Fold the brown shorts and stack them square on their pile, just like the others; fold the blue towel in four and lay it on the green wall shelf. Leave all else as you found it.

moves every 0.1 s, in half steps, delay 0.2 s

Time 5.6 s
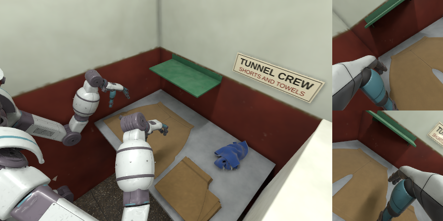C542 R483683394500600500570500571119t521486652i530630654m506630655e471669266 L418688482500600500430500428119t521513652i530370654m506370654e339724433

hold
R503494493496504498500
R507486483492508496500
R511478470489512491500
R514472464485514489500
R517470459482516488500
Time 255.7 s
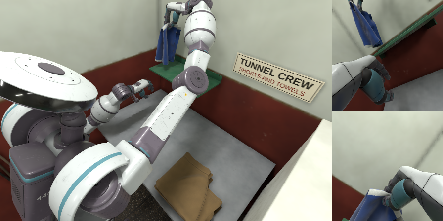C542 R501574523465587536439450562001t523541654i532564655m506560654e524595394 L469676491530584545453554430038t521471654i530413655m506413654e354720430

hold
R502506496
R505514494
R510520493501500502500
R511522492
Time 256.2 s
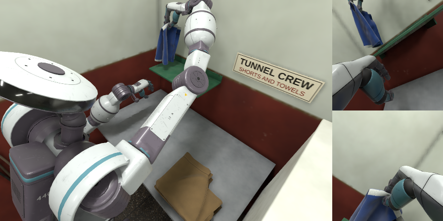C542 R501574523465587536439450562001t523541654i532564655m506560654e525596394 L469676491530584545453554430038t521471654i530413655m506413654e354720430

R514524488501502502500
R513526484
R516528481501500502500
R518526480502500503500
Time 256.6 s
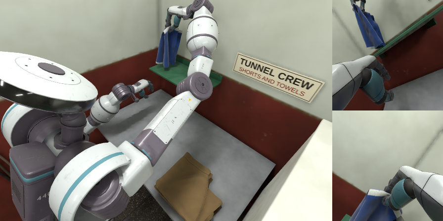C542 R503579521465586537440449562001t523541654i532564655m506560654e530602392 L469676491530584545453554430038t521471654i530413655m506413654e354720430

R521528481
R521528478501500502500
R523528474501500502500
R525526473501500502500e534532469
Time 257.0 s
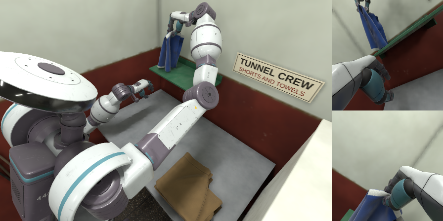C542 R507585517464585538441448562001t523541654i532564655m506561654e537610387 L469676491530584545453554430038t521471654i530413655m506413654e354720430

R525526473501500502500
R525522473501500502500
R524520476
R524518476501502502500
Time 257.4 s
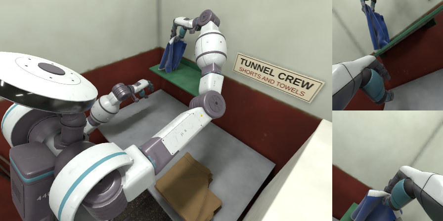C542 R512590512464585539442447562001t523541654i532564655m506561654e543617382 L469676491530584545453554430038t521471654i530413655m506413654e354720430

R519516479
R518514480500500503500
R509506489
hold
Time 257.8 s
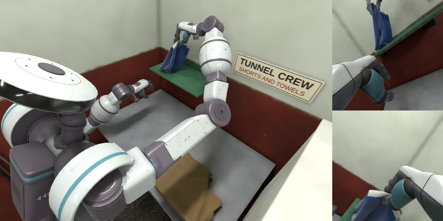C542 R517594507464584540443446562001t523541654i532564655m506561655e548622376 L469676491530584545453554430038t521471654i530413655m506413654e354720430

hold
hold
hold
R502500499
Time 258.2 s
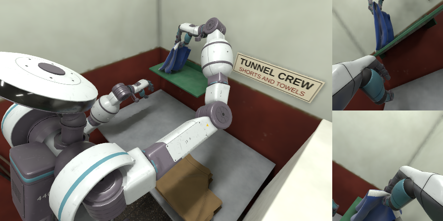C542 R518595505463584540443446562001t523541654i532564655m506561655e549624375 L469676491530584545453554430038t521471654i530413655m506413654e355720430

hold
hold
hold
hold
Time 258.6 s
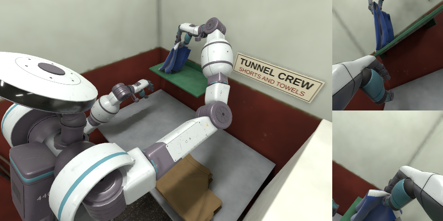C542 R518595505463584540443446562001t523541654i532564655m506561655e549624375 L469676491530584545453554430038t521471654i530413655m506413654e355720430

hold
hold
hold
hold
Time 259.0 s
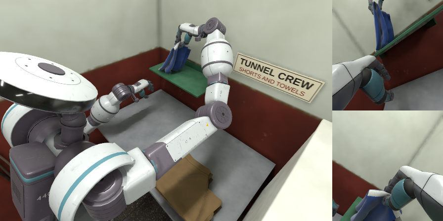C542 R518595505463584540443446562001t523541654i532564655m506561655e549624375 L469676491530584545453554430038t521471654i530413655m506413654e355720430

hold
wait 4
R500498500502500499500e493512507
Re483526517
R500500500e477530523
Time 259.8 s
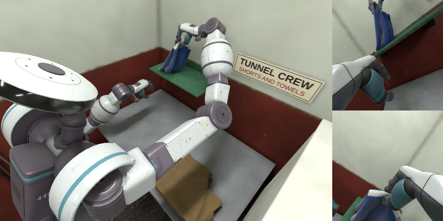C542 R518595505463584540443446562001t523541654i532564655m506561655e549624375 L469676491530584545453554430038t521471654i530413655m506413654e355720430

Re479524522
hold
R500500500
hold
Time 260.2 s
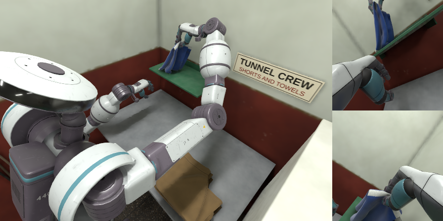C542 R518595505463584540443445562001t523541654i532564655m506561655e546629379 L469676491530584545453554430038t521471654i530413655m506413654e354720430

hold
hold
hold
R504500495
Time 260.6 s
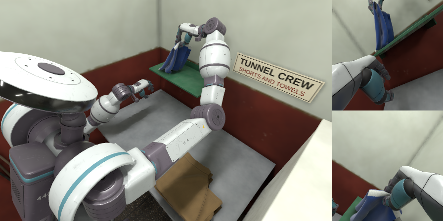C542 R518595505463584540443446562001t523541654i532564655m506561655e545629380 L469676491530584545453554430038t521471654i530413655m506413654e354720430

R509502489501500502500
R514502485502500503500
R516502484502500503500
R517502483502500503500
R516504481502500503500
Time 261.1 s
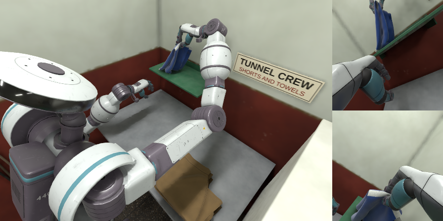C542 R520595504463583541444445561001t523541654i532564655m506561655e546631378 L469676491530584545453554430038t521471654i530413655m506413654e354720430

R518504480502500503500
R519502479504500502500
R519502479504498502500
R518504480502498503500
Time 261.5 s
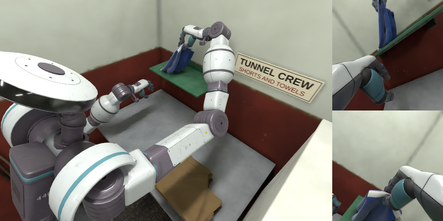C542 R523596500461582542445443561001t523541654i532564655m506561655e549634375 L469676491530584545453554430038t521471654i530413655m506413654e354720430

R517504483502500503500
R516504484502500503500
R513502484
R511500488501500502500
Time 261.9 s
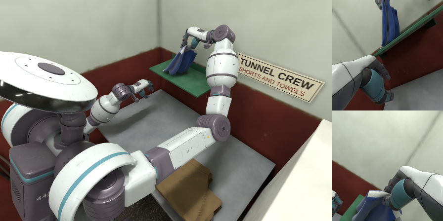C542 R527597496460580544446440559001t523541654i532564655m506561655e551638372 L469676491530584545453554430038t521471654i530413655m506413654e354720430

R507500493501500502500
hold
hold
hold
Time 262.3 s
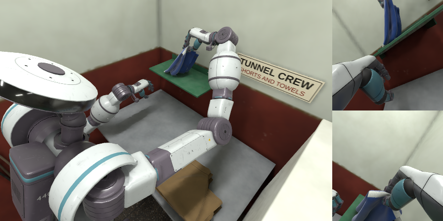C542 R529597493459579545447439558001t523541654i532564655m506561655e552639370 L469676491530584545453554430038t521471654i530413655m506413654e354720430

hold
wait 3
R498492501
R498484501500502500500
R498480501
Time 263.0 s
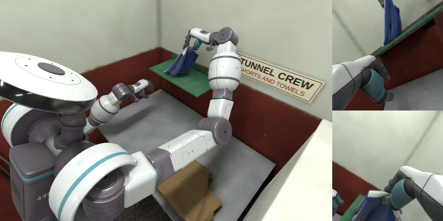C542 R530597493458579545447439558001t523541654i532564655m506561655e552640370 L469676491530584545453554430038t521471654i530413655m506413654e354720430

R498480501500502500500
R497478502500504500500
R495476503
R493478505502504499500
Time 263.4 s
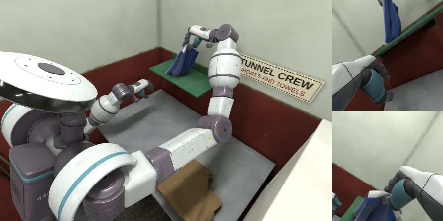C542 R529593494459579545448439559001t523541654i532564655m506561655e552637370 L469676491530584545453554430038t521471654i530413655m506413654e354720430

R495478506
R493478507500504500500
R490476507500504500500
R489478508500504500500
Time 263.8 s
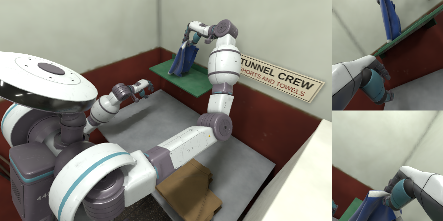C542 R528588495461579547449439560001t523541654i532564655m506561655e552634371 L469676491530584545453554430038t521471654i530413655m506413654e354720430

R488478511500504500500
R486480512500504500500
R485480513500504500500
R483480514500506500500
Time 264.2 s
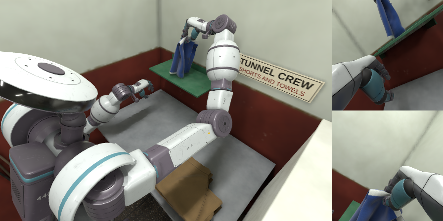C542 R526584497462579547451439562001t523541654i532564655m506561655e551631373 L469676491530584545453554430038t521471654i530413655m506413654e354720430

R482482515e496482505
R480484517502504499500
R479484519500506500500
R476486522500506500500
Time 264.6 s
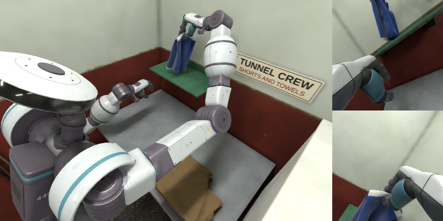C542 R522580500464580548452440564001t523541654i532564655m506561655e550627375 L469676491530584545453554430038t521471654i530413655m506413654e354720430

R474488523500506500500
R474492523
R473490524500504500500
R472490527500506500500
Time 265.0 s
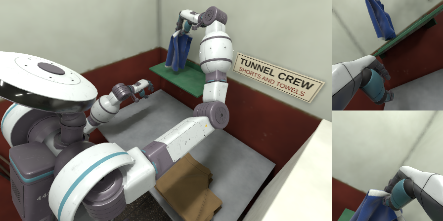C542 R518578504466580549455440566001t523541654i532564655m506561655e547624377 L469676491530584545453554430038t521471654i530413655m506413654e354720430

R471492528502506499500
R468496527502506499500
R466496529500506500500
R467496530
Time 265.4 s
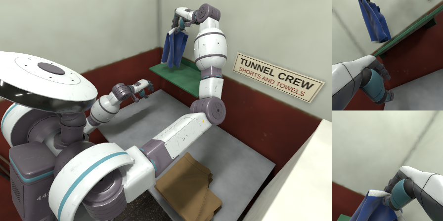C542 R512576510468580551457440568001t523541654i532564655m506561655e544622381 L469676491530584545453554430038t521471654i530413655m506413654e354720430

R467498530500506500500
R466498531
R466498531502506499500e483486517
R466500531502506499500e483486517
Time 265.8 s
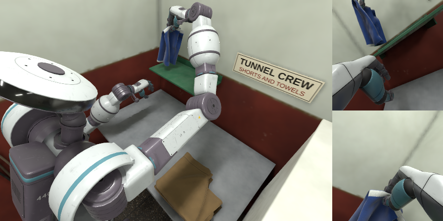C542 R506575516469580551459441569001t523541654i532564655m506561655e540620385 L469676491530584545453554430038t521471654i530413655m506413654e354720430

R463502531500506500500e480490517
R464502532e477488519
R464500532501504502500
R466502531502506499500
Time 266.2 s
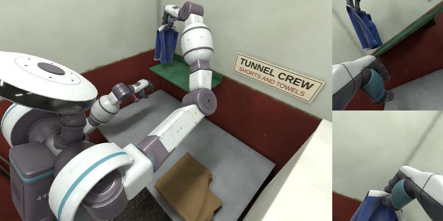C542 R497576523472581552462441571001t522541654i532564655m506561655e536617389 L469676491530584545453554430038t521471654i530413655m506413654e354720430

R467502530502506499500
R467502530500504500500
R467502530500504500500
R466502529500504500500e482480510
